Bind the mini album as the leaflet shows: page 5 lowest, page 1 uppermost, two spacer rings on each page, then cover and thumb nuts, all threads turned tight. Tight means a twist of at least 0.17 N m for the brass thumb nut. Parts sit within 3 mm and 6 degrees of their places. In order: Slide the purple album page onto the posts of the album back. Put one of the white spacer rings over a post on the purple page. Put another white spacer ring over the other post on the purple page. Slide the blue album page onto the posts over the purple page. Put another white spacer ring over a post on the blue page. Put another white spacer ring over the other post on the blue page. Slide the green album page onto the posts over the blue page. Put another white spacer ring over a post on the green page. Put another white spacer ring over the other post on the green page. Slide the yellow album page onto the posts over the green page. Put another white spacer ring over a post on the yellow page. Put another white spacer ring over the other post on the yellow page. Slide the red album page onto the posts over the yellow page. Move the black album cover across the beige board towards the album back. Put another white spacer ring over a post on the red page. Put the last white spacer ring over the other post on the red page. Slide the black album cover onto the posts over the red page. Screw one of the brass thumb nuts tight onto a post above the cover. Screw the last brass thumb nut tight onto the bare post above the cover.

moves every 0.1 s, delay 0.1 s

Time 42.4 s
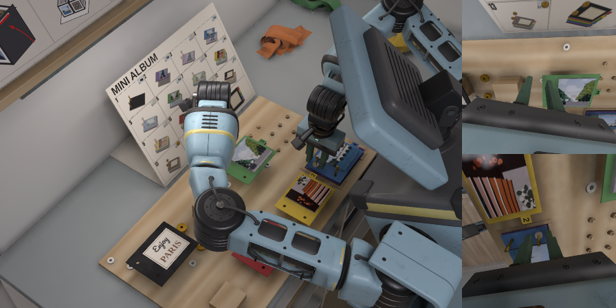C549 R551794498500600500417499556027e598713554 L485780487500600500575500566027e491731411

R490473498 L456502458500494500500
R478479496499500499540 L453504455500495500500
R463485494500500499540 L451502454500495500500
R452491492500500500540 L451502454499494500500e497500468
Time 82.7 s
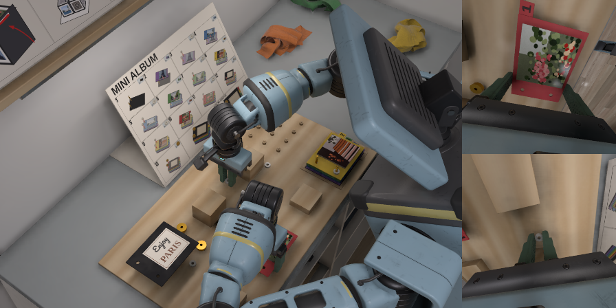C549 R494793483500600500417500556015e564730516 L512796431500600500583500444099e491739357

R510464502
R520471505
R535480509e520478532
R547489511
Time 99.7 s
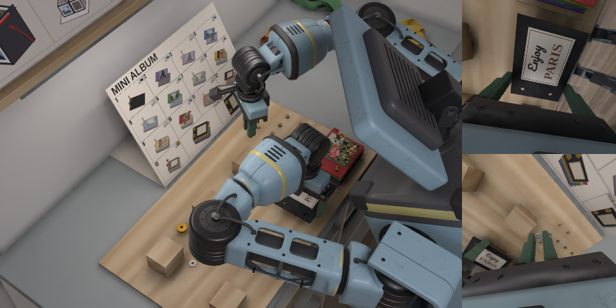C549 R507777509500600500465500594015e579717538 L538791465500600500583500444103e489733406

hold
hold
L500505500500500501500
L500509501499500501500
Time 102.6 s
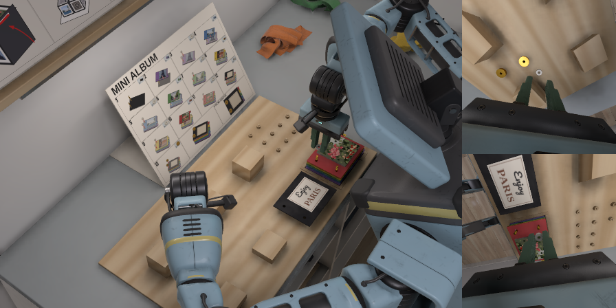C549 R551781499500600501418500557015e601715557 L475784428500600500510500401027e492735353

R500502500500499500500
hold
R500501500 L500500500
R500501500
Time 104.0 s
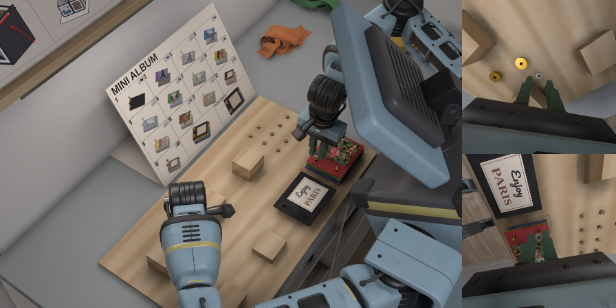C549 R551787498500600501417500556015e599718557 L475793428500600500510500400027e492737353

R500512500 L500515500
R500509500 L500509500
R500506500 L500504500
hold
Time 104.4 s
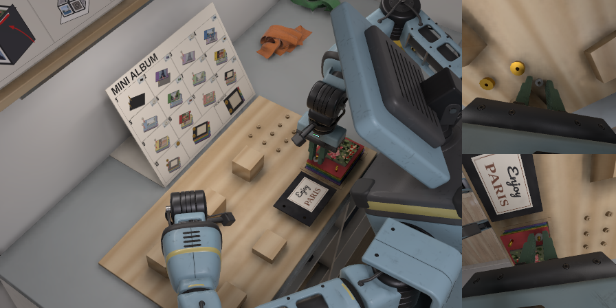C549 R551792498500600500417500556015e598721557 L475799428500600500510500400027e492740353

hold
L500500500500500500483
hold
hold
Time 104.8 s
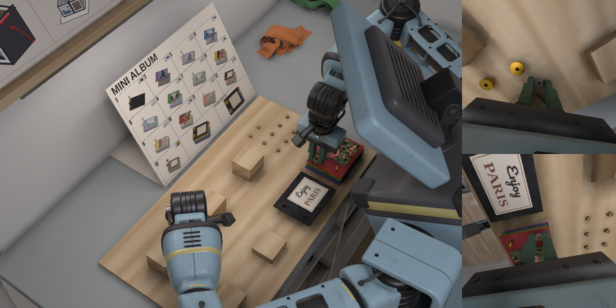C549 R551792498500600500417500556015e598721557 L475799428500600500510500400016e492740353

hold
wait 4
R500500500499500500512 L500491500
R500499500 L500480500
R500496500 L500468501
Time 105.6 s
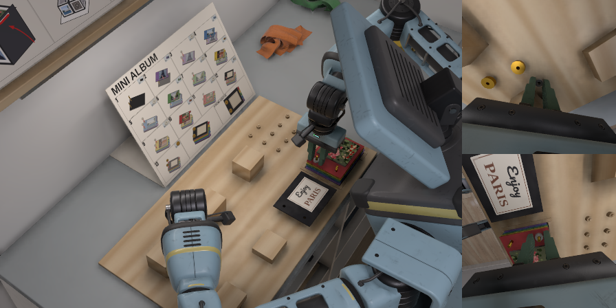C549 R551792498500600500417500556026e599721557 L475797428500600500510500400015e492740353

R500492500 L502461502499499500500
R500486501 L513464509499496500500
R500480503500500500540 L526473517500493500500
R500477508500500500540 L540483527500490500500e493490523
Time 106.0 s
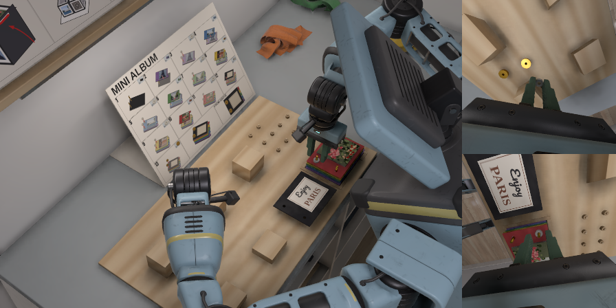C549 R551787498500600500417500556033e599720557 L478781431500600500514500401015e492735355

R501479515500500500540 L550492534500487500500e491492533
R501484525500500500540e519493508 L554497537501485500500e491494539
R502488534500501500540 L554499537501485500500e494494546
R501492539 L554500537501485500500e496493550
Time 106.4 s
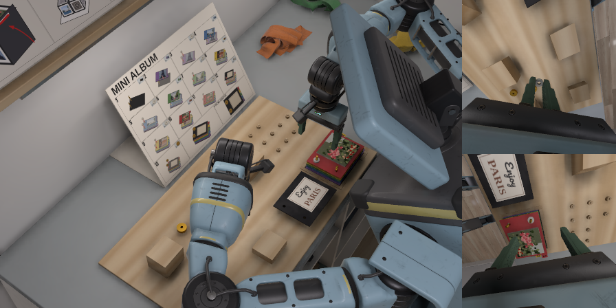C549 R551779507500600500417500556091e605716560 L500778446499600500533500406015e488732368

R502499541 L554502537501484499500e499495553
R502500540 L554500537501484499500
R501500537 L554499537501485500500
R501503532 L554501537501485500500
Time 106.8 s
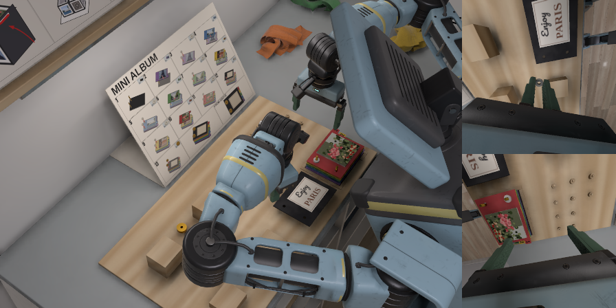C549 R551777524500600500418500557109e616718565 L523778463500600500554500416015e487729392

R501503525 L554501537501485500500e519494560
R501503517 L554500537501485499500e525490558
R500504512 L553500536501485499500
R500504507 L548502532501486500500
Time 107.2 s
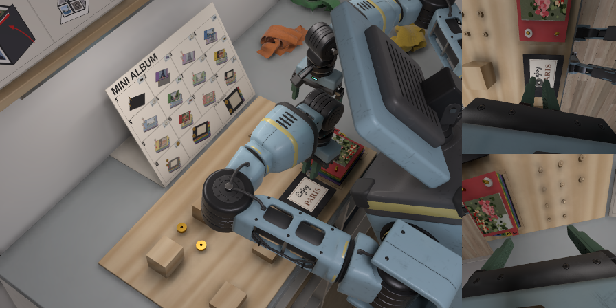C549 R551779534500600500418500557109e622720567 L547778480500600500572500430015e495726419

R500503504 L541504527501488500500
R500501501 L529503520501492500500
R500501500 L517503512500495500500
L507503505
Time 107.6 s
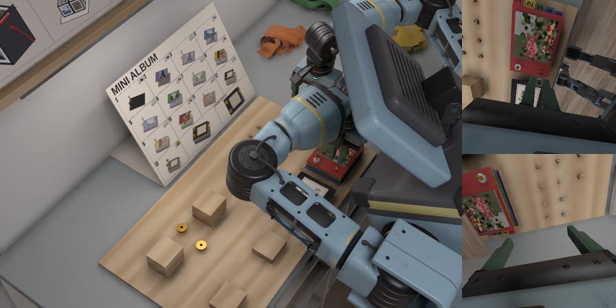C549 R551780536500600500418500557109e622720567 L563779491499600500582500442015e506726437

L502503502
L501502500
L500502500
R500500500
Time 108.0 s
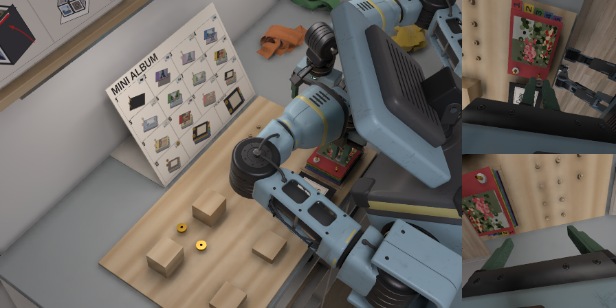C549 R551780536500600500418500557109e622721567 L564780492500600500582500443015e508727439

L500501500
hold
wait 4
Re499505500 L499508498
L499515497501500499500
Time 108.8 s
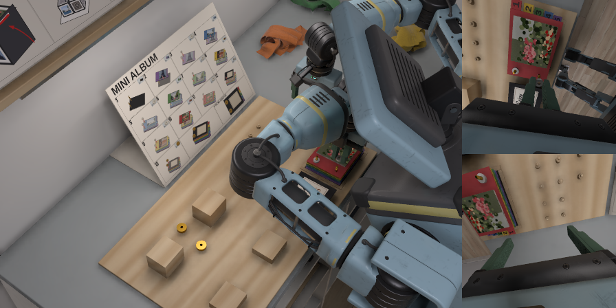C549 R551780536499600500418500557109e622721567 L564782491500600500582500443015e508728439

R500500500 L499515498
L500512500500500500500
L500513500
L500512500
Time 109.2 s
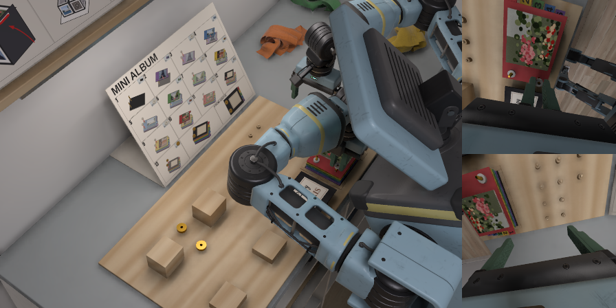C549 R551780536499600500418500557109e622722567 L564788491500600500582500443015e507732439

L500509500
L500506500
hold
hold
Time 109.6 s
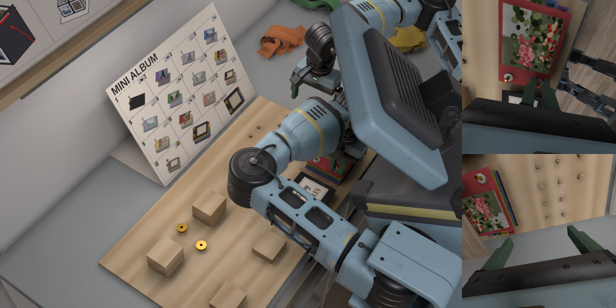C549 R551780536500600500418500557109e622722567 L564791491500600500582500443015e507734439

hold
hold
hold
L500500500500500500512
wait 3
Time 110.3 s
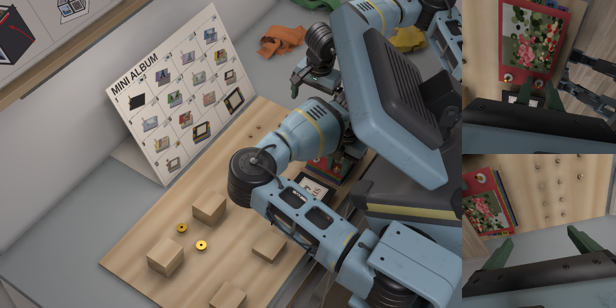C549 R551780536500600500418500557109e622722567 L564791491500600500582500443027e507734439

L500496500
L500488500
L497483499500499500500
L491484496500496500500
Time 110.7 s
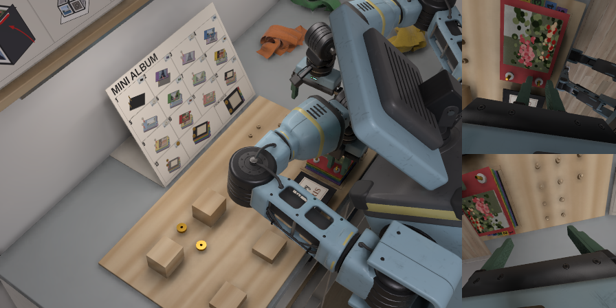C549 R551780536500600500418500557109e622722567 L564789491500600500582500443027e507733439

L478488492500492500510
L463491486500487500500e478492471
R499500496 L452495481500483500500
R498500490 L446498479500481500500
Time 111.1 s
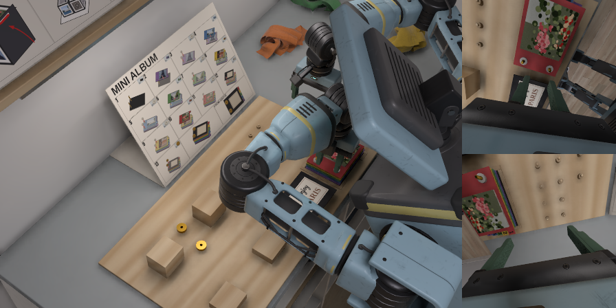C549 R551780536500600500418500557109e622722567 L551783486500600500590500457037e498729427

R495502478 L445500478500480500500
R492503465 L444500478500480500500
R490503455 L444500478500480500500e484499455
R488503448 L444500479500480500500
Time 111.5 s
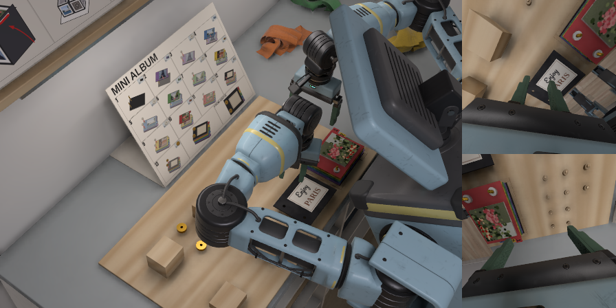C549 R549781526500600500418500557109e616721565 L530783477500600500598500482037e491730411

R487504443e458493480 L444500479500480500500
R487505442e457492476 L444501478499480500500
R488504443500499500500 L443500478499479501500
R488503443 L444499479500479501500
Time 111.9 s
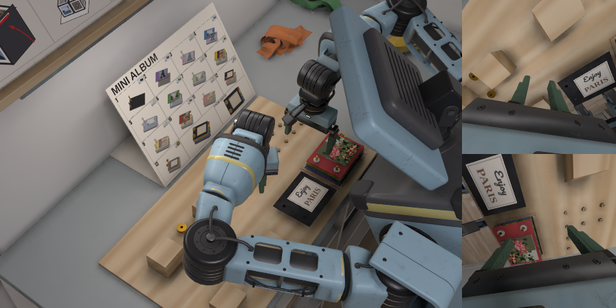C549 R545783502500600500418500557109e599719557 L506783467501600500599499513037e487731392

R487505444500500500500 L445501479500480501500
R487506445 L444502478500480501500e500499476
R489508451 L448504480500482500500
R492510461 L456508483500485500500
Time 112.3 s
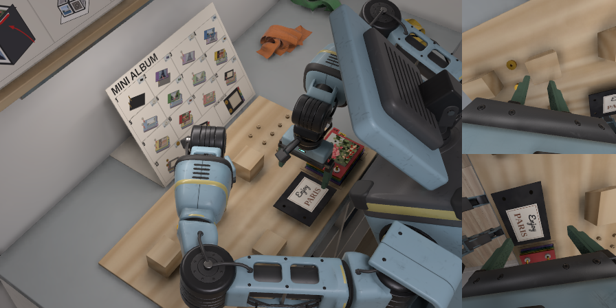C549 R540785477500600500417500556109e581718541 L481783456500600500590500543037e486732380

R494511474 L470513489500489501500
R497510486 L485514495500494501500
R499507494 L496512499
R499504499 L500507500
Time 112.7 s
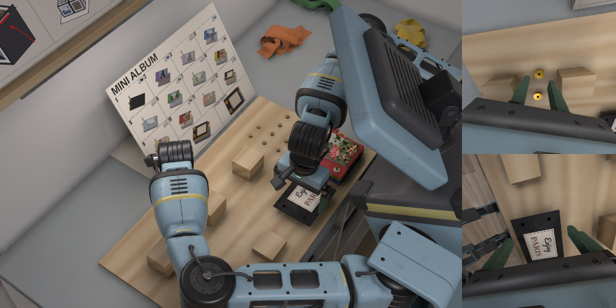C549 R538790463501600500417500556109e573721531 L467789451500600500581500558037e487735377

R499502500 L500503500
R500501500
hold
hold
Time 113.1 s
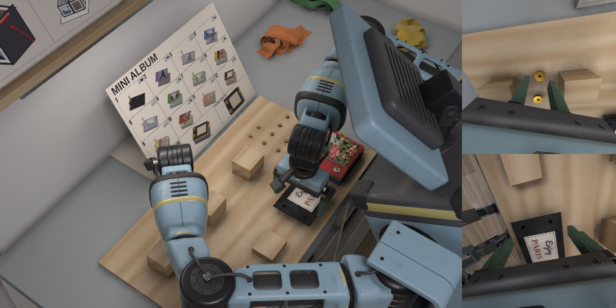C549 R537790463500600500417500556109e573722531 L467790451500600500581500558037e487735377

R501506500500501500500 L501509501
R501512500 L501517502
R501513500500501500500e499504500 L501520501
R500510500e499501499 L500516501
